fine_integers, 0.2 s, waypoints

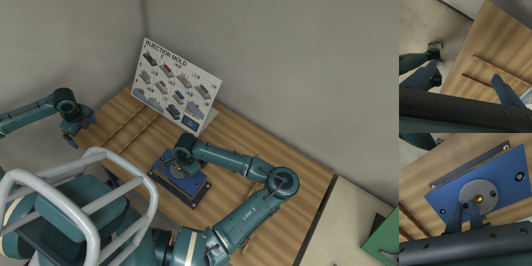R 359 -134 134, -1 -1 -100, 60 80 -1, 15. L 406 280 164, 0 0 -100, 99 -16 0, 110. Base. Camera -19 -206 1042, 53 5 -85, 21 -97 7
35926,-13407,13365,-9974,-29744,133,1454,40626,28041,16394,23922,20352,87,10998,0,0,0

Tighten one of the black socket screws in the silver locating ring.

35930,-13406,13369,-2755,-31251,14,1454,40614,28035,16385,23924,20351,87,10998,-2,-7,-3
